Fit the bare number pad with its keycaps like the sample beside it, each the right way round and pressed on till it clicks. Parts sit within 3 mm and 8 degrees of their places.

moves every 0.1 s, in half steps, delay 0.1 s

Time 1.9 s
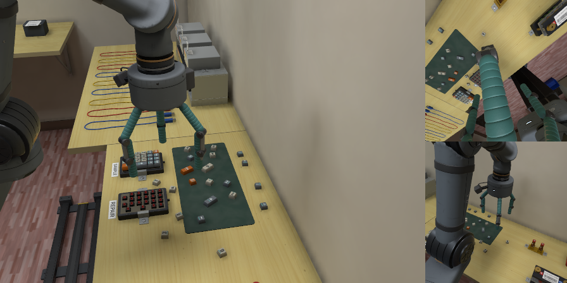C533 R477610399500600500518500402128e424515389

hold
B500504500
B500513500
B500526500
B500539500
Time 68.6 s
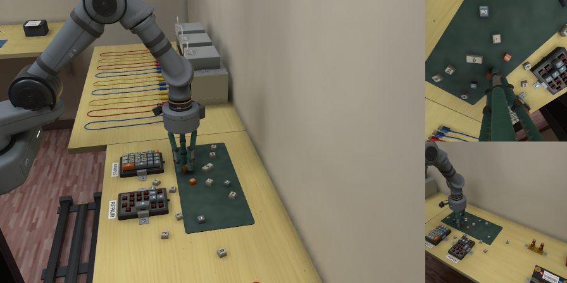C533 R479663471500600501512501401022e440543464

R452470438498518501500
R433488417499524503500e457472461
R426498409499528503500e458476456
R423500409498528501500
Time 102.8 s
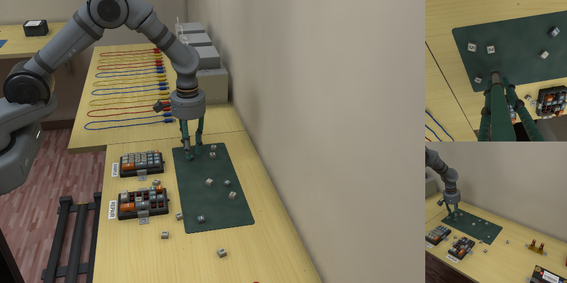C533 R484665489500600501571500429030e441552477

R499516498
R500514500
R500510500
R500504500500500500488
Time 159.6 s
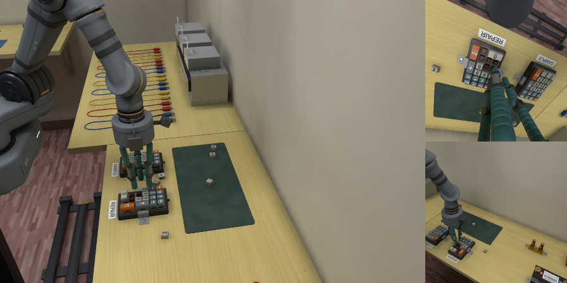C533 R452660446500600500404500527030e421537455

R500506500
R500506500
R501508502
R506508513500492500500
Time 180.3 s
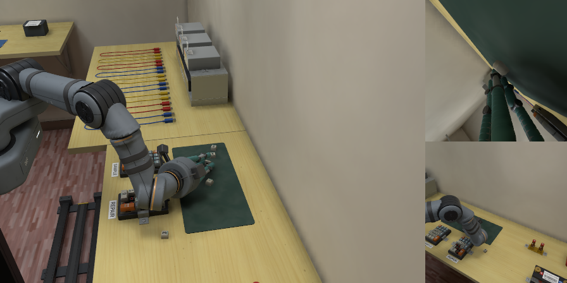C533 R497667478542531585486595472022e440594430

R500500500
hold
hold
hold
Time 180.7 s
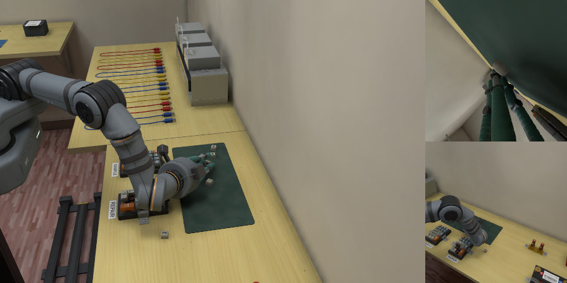C533 R497667478542531585486595472022e440593430

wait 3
R499502498
R499504498
R498506497
R498508497
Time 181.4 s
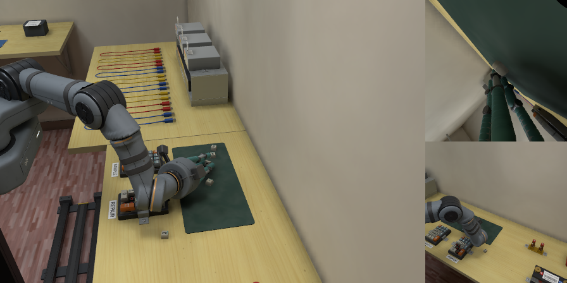C533 R496667478542530586486595473022e440594430

R497508495
R496508493497500499500
R496508493
R497508495
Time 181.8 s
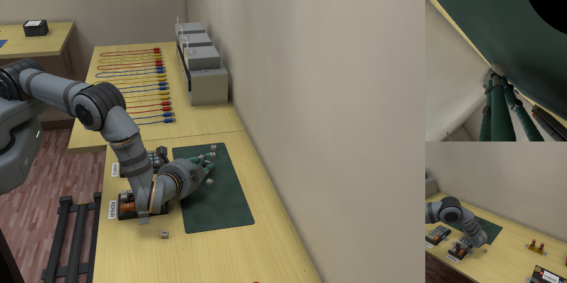C533 R496667477543529586487596474022e440595429

hold
hold
R498506497
R499504498
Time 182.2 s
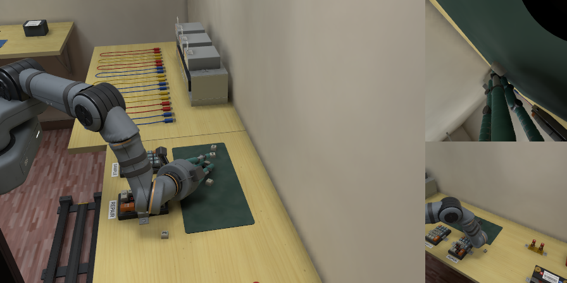C533 R496668477542529586487596474022e440595429

R500502500497500502510
R500500500498500501505
hold
hold
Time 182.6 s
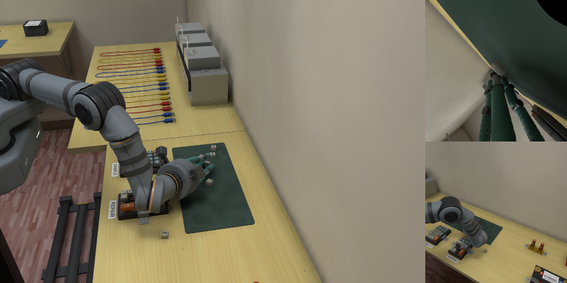C533 R496667477542530585487595473027e440594429

R500500500498500501504
R500498500
R500496500498500501500
R500492500492500505500
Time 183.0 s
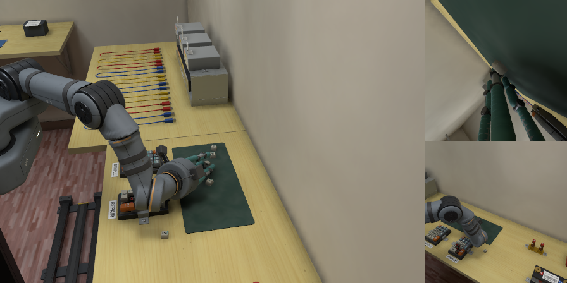C533 R496667477542531585486595472031e440593429

R501488502480500510500
R502488506464498518500
R503490508449498525500
R503494508439500531500
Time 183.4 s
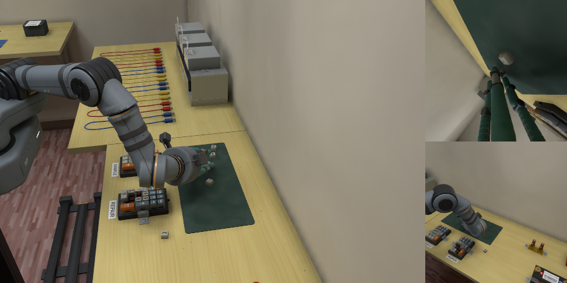C533 R496665478536557574475582449031e438576438

R503496508433500533500
R504496507433500533500
R506496506435502532500
R508498505438500530500
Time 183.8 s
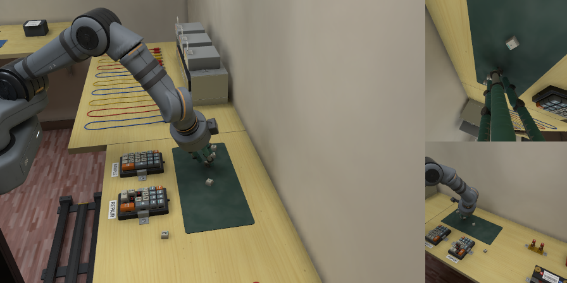C533 R496664480517591537459541418031e440558459

R508500505442500527500
R504502500452502521500
R503502498466502514500
R501502497482500509500
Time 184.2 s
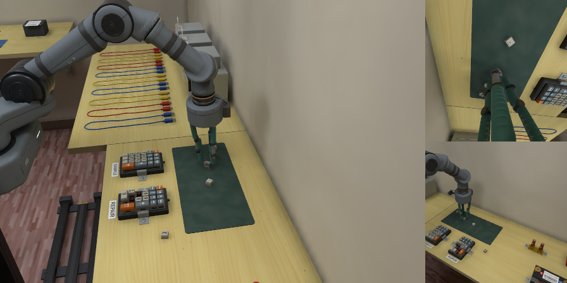C533 R498664481502600503456504410031e446560472

hold
hold
hold
hold
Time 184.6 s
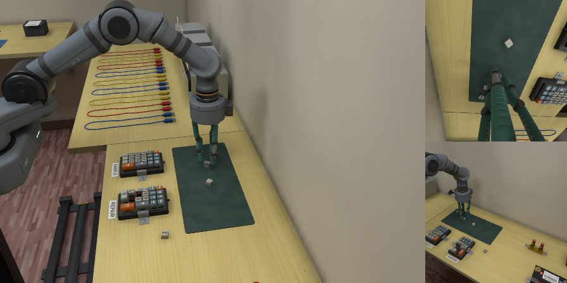C533 R498664480500600500456500410031e447561473

hold
R499502503
R499502506
R499506506
R499508503
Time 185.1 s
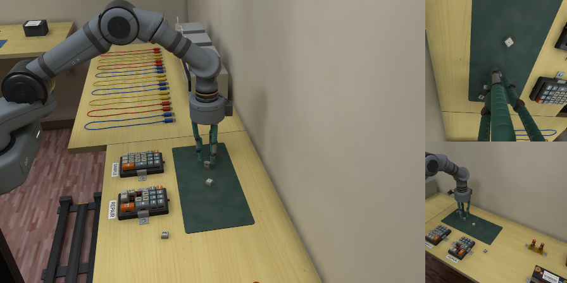C533 R497665481500600500456500410031e447561473

R500512500
R500512500
R500508500
R500504500500500500488
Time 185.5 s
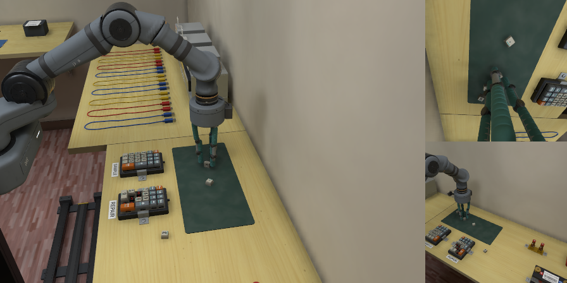C533 R497667481500600500456500410031e448562473

hold
hold
R502500499
hold
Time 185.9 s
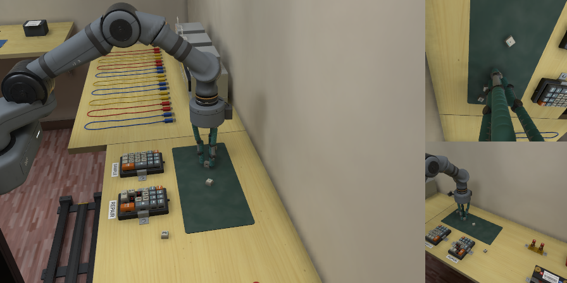C533 R498667481500600500456500410022e448562473

R500496500
R500490500
R500488500500500500507
R500488500
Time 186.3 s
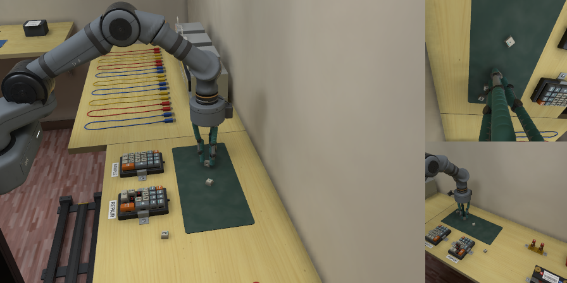C533 R498665481500600500456500410022e447561473

R498492501506500498500e490496495
R497496499513500494500
R497498495523500488500
R496498493534500483500
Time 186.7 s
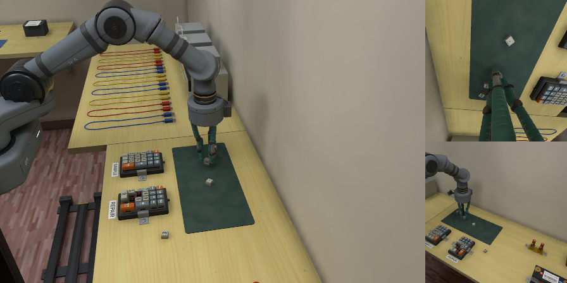C533 R497664481505599510456511411022e444559470

R495498492544500479500
R494498490547500477500
R494498487551500475500
R495496489554500473500
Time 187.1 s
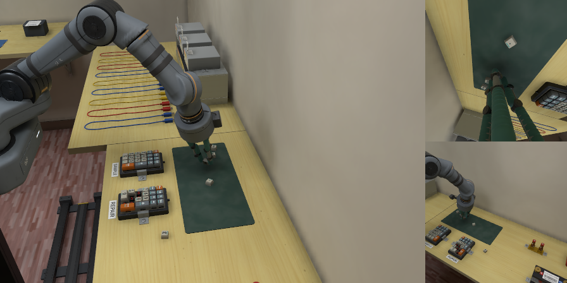C533 R496664479521588543461547421022e439558455

R495494489554500473500
R496494490551498475500
R498494489545500478500
R496496490539500480500
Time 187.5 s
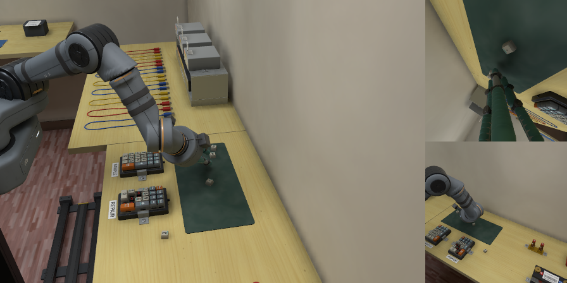C533 R495663476535561571473579445022e438570439

R496496493528500485500e499552458
R498498497518500491500
R498508501
R500516500
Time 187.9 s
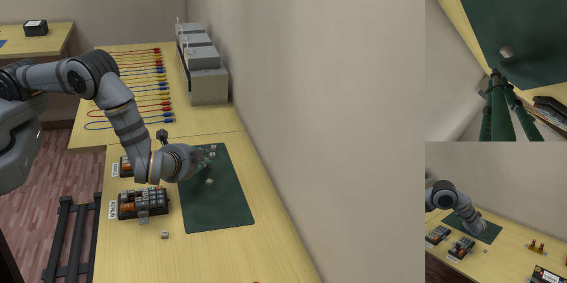C533 R495663475539547579479588458022e438578432

R500520500
R500518500500500500500
R500512500
hold
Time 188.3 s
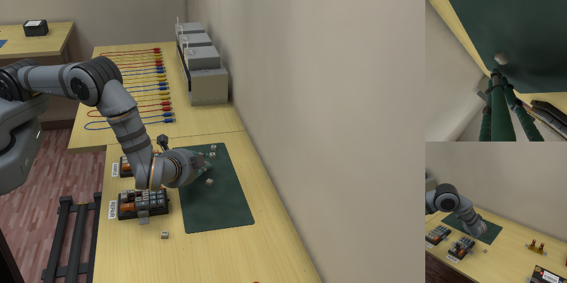C533 R495666475539547579479589458022e440581432

hold
hold
hold
R500502500
hold
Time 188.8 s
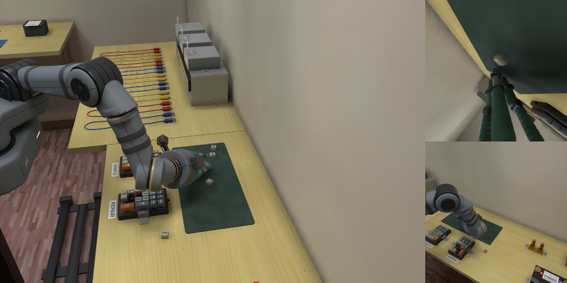C533 R495666475539547579479588458022e440581432

R500504500
R500504500
R500504500
hold
